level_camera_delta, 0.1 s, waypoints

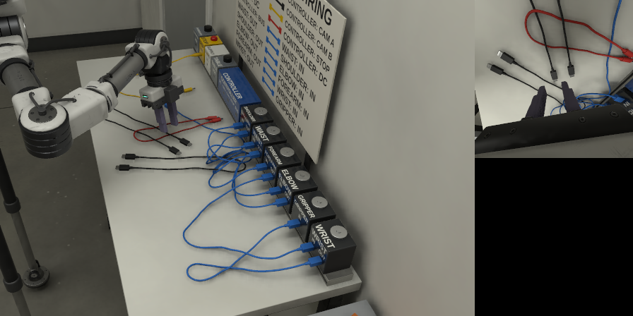R -136 810 1106, 17 98 -13, 60 0 80, 30. Base. Camera 1696, 4 64 77, 100 -6 0

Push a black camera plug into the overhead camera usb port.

R501518500 B500500500
